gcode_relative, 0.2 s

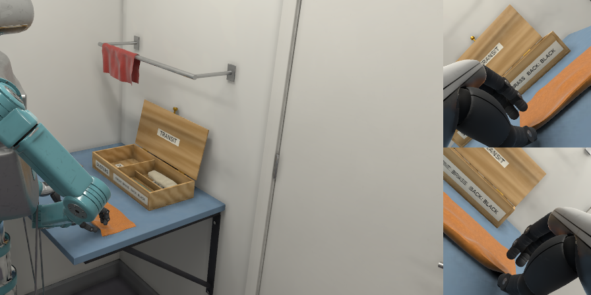R 334 -15 832, 53 15 -83, 80 23 56, 22, tips 15 28 124, 21 65 125, 4 65 125. L 293 169 832, 55 10 -83, -82 -14 -56, 22, tips 15 -28 125, 21 -65 125, 4 -65 126. Base. Camera -52 -1382 1675, 49 80 -36, 87 -49 9

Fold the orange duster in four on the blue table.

T1 G91 G1 X-3.7 Y-1.2 Z4.3 A0.0 B0.0 C0.0 S21.6
T2 G91 G1 X-3.7 Y-0.9 Z4.3 A0.0 B0.0 C0.0 S21.2
